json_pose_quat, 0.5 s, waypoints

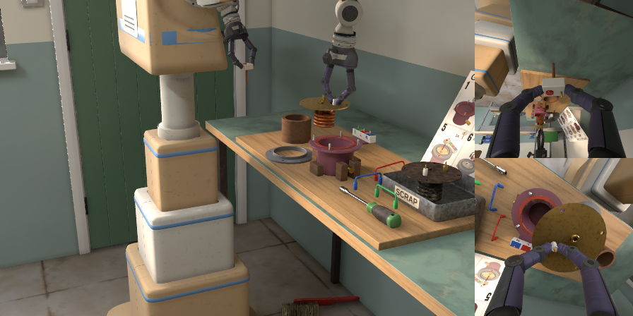R 368 -276 209, -5 11 -99, -44 89 12, 4, tips 0 -10 145, 0 11 146. L 331 269 219, 13 -47 -88, 97 26 0, 31, tips 0 24 146, 0 -23 146. Base. Camera -440 -1599 591, 34 88 -34, 93 -37 -1
{"right": {"position": [0.368, -0.276, 0.209], "rotation": [0.013, 0.226, -0.972, -0.058], "gripper": 0.004, "thumb": [0.000, -0.010, 0.145], "index": [0.000, 0.011, 0.146]}, "left": {"position": [0.331, 0.269, 0.219], "rotation": [0.198, 0.590, 0.768, -0.151], "gripper": 0.031, "thumb": [0.000, 0.024, 0.146], "index": [0.000, -0.023, 0.146]}, "base": [0.000, 0.000, 0.000]}

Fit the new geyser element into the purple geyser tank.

{"right": {"position": [0.366, -0.342, 0.185], "rotation": [0.015, 0.218, -0.974, -0.052], "gripper": 0.000, "thumb": [0.000, 0.011, 0.133], "index": [0.000, -0.024, 0.122]}, "left": {"gripper": 0.016, "thumb": [0.000, 0.012, 0.142], "index": [0.000, -0.007, 0.141]}}
